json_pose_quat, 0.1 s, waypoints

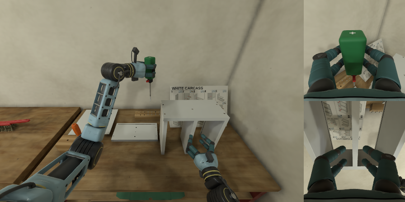R 531 -58 187, 94 35 1, -35 94 -1, 38, tips 19 -27 131, 19 27 131, -19 27 131, -19 -27 131. L 691 220 445, 92 -34 -18, -35 -94 -1, 34, tips 19 22 129, 19 -29 131, -19 -28 131, -19 23 129. Base. Head 18 33. Camera 139 29 629, 79 26 -55, 32 -95 0
{"right": {"position": [0.531, -0.058, 0.187], "rotation": [0.701, -0.129, 0.690, 0.123], "gripper": 0.038, "thumb": [0.019, -0.027, 0.131], "index": [0.019, 0.027, 0.131], "middle": [-0.019, 0.027, 0.131], "ring": [-0.019, -0.027, 0.131]}, "left": {"position": [0.691, 0.220, 0.445], "rotation": [0.109, 0.755, -0.142, 0.631], "gripper": 0.034, "thumb": [0.019, 0.022, 0.129], "index": [0.019, -0.029, 0.131], "middle": [-0.019, -0.028, 0.131], "ring": [-0.019, 0.023, 0.129]}, "base": [0.000, 0.000, 0.000], "head": [0.322, 0.579]}

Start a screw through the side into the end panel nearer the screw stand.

{"right": {"thumb": [0.019, -0.028, 0.131], "middle": [-0.019, 0.028, 0.131], "ring": [-0.019, -0.028, 0.131]}, "left": {"position": [0.654, 0.166, 0.495], "rotation": [0.120, 0.753, -0.154, 0.628], "gripper": 0.020, "thumb": [0.019, -0.017, 0.105], "index": [0.017, 0.030, 0.084], "middle": [-0.019, 0.030, 0.083], "ring": [-0.020, -0.029, 0.085]}, "head": [0.313, 0.577]}
